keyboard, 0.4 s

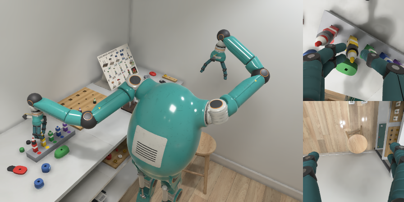R 444 664 1380, 0 100 0, -85 0 52, 126, tips 0 -75 146, 12 74 147, -12 74 147. L -530 997 1096, 1 100 1, 8 -1 100, 26, tips 0 22 146, 12 -21 147, -12 -21 146. Base. Camera 1896, 5 55 84, 100 -9 0

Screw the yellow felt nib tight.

L> a1 s1 k1 q48
